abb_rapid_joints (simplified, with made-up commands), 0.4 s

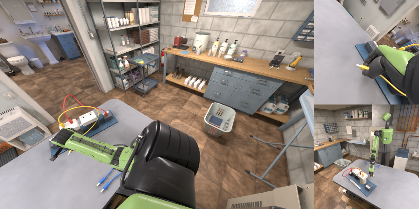R joints 27 7 82 -73 4, 631 -231 62, -1 -7 -100, 99 -11 -1, 9, tips 15 35 124, 23 60 125, 6 59 125, -10 42 56. Torso joints 817. Base. Head -77 44. Camera 68 -80 696, 16 -70 -69, -98 -22 0
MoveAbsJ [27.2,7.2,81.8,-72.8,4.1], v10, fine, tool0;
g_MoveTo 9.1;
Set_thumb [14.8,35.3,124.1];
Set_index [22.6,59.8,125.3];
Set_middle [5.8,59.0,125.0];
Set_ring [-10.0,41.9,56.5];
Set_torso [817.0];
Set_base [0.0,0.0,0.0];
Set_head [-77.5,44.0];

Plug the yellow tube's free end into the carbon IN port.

MoveAbsJ [26.3,7.1,83.7,-73.5,4.2], v20, fine, tool0;
g_MoveTo 0.0;
Set_thumb [18.0,62.6,111.7];
Set_index [21.6,45.6,119.7];
Set_middle [5.2,45.4,118.3];
Set_ring [-9.9,42.0,56.3];
